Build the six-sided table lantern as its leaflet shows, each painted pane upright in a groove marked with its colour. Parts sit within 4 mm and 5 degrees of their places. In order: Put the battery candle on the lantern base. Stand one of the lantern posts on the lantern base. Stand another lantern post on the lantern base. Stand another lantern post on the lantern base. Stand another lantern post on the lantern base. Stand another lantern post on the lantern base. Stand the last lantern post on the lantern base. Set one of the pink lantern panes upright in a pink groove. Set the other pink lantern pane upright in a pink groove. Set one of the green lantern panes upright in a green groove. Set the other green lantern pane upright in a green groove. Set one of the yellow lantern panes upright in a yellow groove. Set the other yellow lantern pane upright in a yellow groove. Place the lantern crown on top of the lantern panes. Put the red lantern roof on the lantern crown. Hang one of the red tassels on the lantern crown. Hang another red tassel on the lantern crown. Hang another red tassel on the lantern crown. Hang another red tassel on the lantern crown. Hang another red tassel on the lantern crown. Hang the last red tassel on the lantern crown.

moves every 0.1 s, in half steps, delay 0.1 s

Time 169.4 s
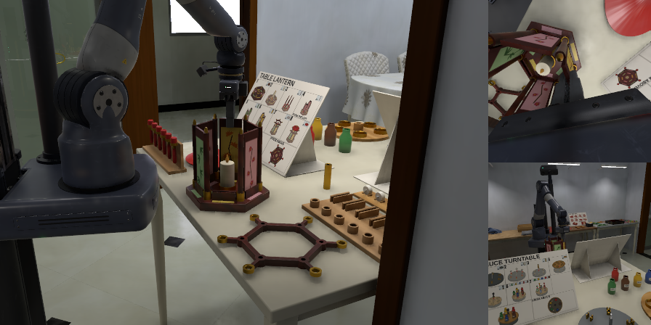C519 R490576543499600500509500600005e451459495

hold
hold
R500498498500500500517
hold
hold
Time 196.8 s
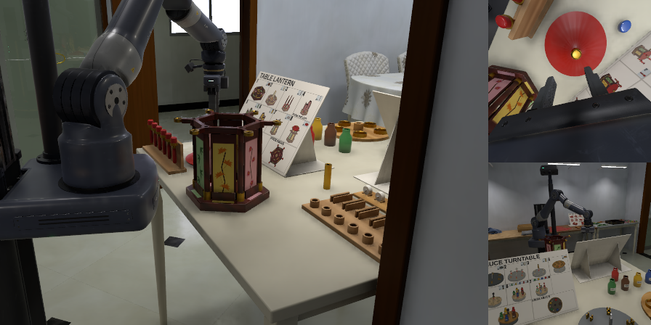C519 R475583597500600499509501600053e449481528

R495534519
R497522509
hold
hold
hold
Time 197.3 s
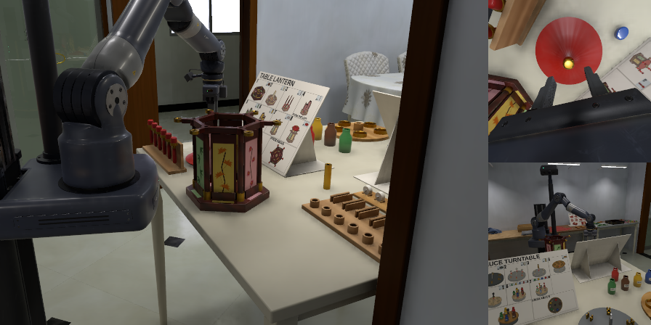C519 R474588600500600499509501600053e449485531

hold
hold
R501498496
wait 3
R500510498
R500524498
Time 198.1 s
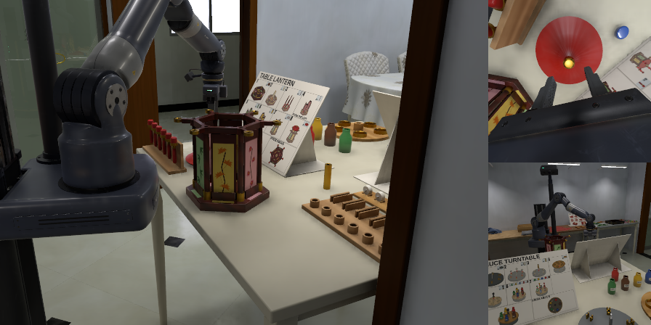C519 R474588599500600499509501600053e449485531

R499544496502500500500
R499560496
R499566496502500500500
R497560496
R497542496
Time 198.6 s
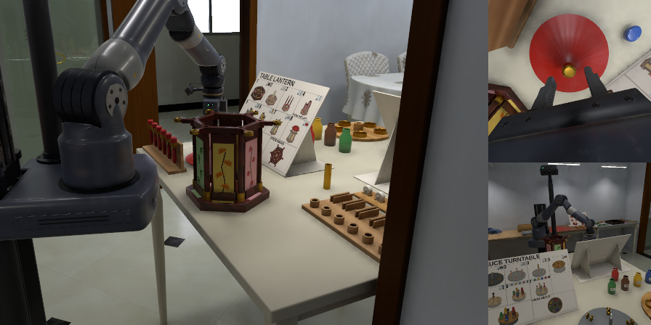C519 R474603599500600500509500600053e451492536

R500526498
R500510498
hold
R500498498
R500498498502500500464
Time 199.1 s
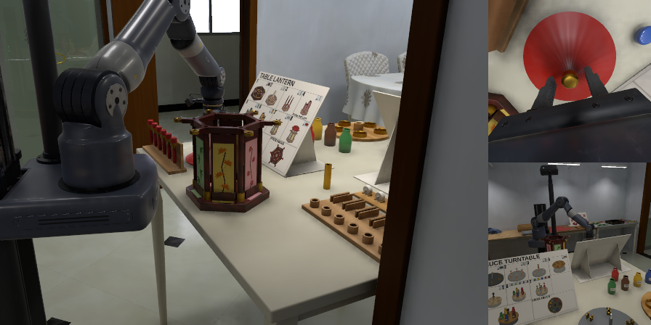C519 R474608599500600500509500600053e452494537

hold
hold
hold
hold
hold
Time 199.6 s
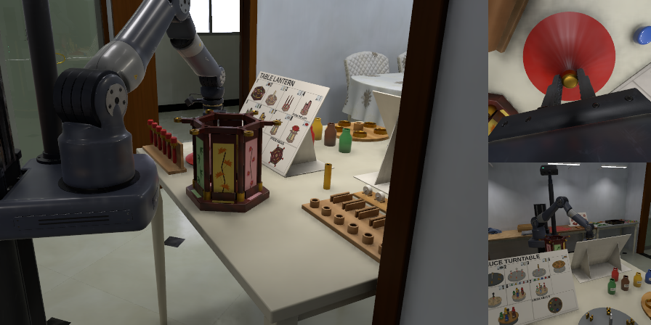C519 R474608599500600501509499600028e452494537

hold
hold
R500486498
R500470498
R500444498
R500418498
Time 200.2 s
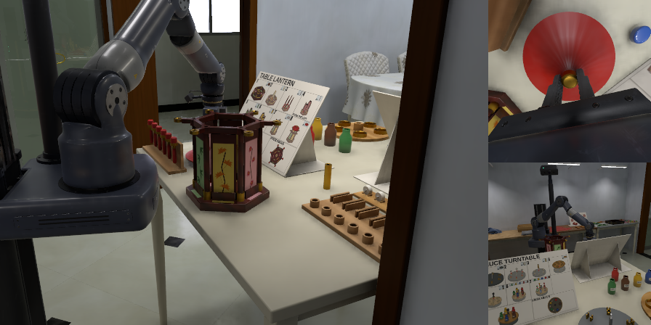C519 R474602599500600501509499600027e451490535

R499400496
R501392492
R501390484
R504390477
R506396466
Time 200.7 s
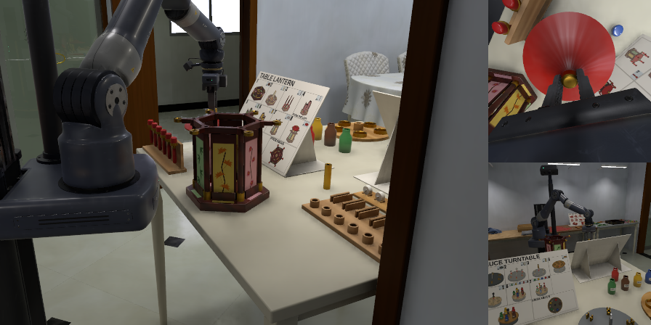C519 R474573596500600501509499600027e447476524

R508400456
R510406441
R512414431
R514426420498500500500
R516436410
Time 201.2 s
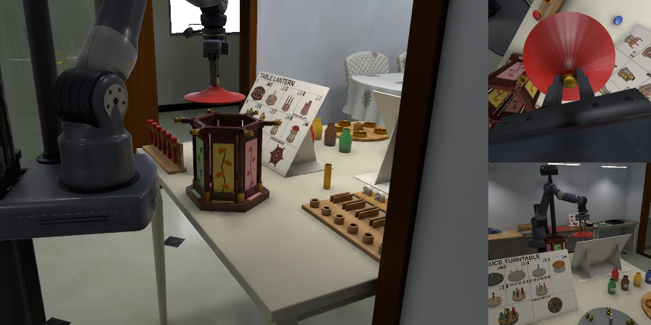C519 R478549580500600501509499600027e444462506

R519450401
R518462397
R519474395
R521484392
R521496391
